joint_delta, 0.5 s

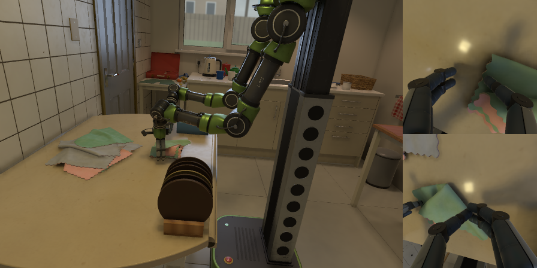R joints 11 12 84 59 -99 91, 541 -171 844, 2 31 -95, -6 -95 -31, 0, tips 0 -4 145, 12 3 147, -12 3 147. L joints -17 12 83 24 -79 123, 535 62 802, -5 18 -98, 30 -93 -19, 50, tips 0 34 145, 12 -33 147, -12 -33 147. Torso joints 656. Base. Camera 305 1119 1342, 3 -93 -36, -100 -6 6

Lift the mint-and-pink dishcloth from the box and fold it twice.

R519506448516510457501t500499500i500499499m500500499 L528491511506486476499t500499500i500500500m500499501
